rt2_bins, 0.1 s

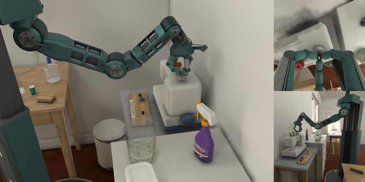R 504 -405 282, 2 -3 -100, -100 9 -2, 14, tips 0 -16 136, 13 7 137, -13 7 136. Base. Camera -475 -979 909, 64 55 -53, 62 -78 -5

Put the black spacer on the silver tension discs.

0 127 127 128 128 128 128 255 128 128 128 129 128 129 128 128 128 128 128 128
